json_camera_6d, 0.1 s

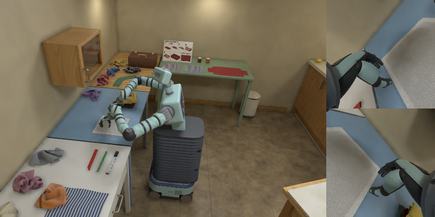R -442 28 2065, -8 84 54, -99 -12 4, 44, tips 13 11 104, 18 67 105, 3 68 106. L -466 144 1880, -8 84 54, 99 12 -5, 44, tips 13 -11 104, 17 -67 105, 3 -67 106. Base. Camera 1227, 5 -84 -54
{"right": {"position": [-0.442, 0.028, 2.065], "rotation": [-0.099, 0.533, -0.840, -0.992, -0.119, 0.042], "gripper": 0.044, "thumb": [0.013, 0.011, 0.104], "index": [0.018, 0.067, 0.105], "middle": [0.003, 0.068, 0.106]}, "left": {"position": [-0.466, 0.144, 1.880], "rotation": [0.104, -0.531, 0.841, 0.992, 0.122, -0.046], "gripper": 0.044, "thumb": [0.013, -0.011, 0.104], "index": [0.017, -0.067, 0.105], "middle": [0.003, -0.067, 0.106]}, "base": [0.000, 0.000, 0.000]}

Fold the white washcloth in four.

{"right": {"position": [-0.442, 0.036, 2.069], "rotation": [-0.099, 0.532, -0.841, -0.992, -0.120, 0.042], "gripper": 0.044, "thumb": [0.013, 0.011, 0.104], "index": [0.017, 0.068, 0.105], "middle": [0.003, 0.068, 0.105]}, "left": {"position": [-0.465, 0.151, 1.885], "rotation": [0.105, -0.530, 0.841, 0.991, 0.123, -0.046], "gripper": 0.044, "thumb": [0.013, -0.010, 0.105], "index": [0.018, -0.067, 0.105], "middle": [0.003, -0.067, 0.106]}, "base": [0.000, 0.000, 0.000]}
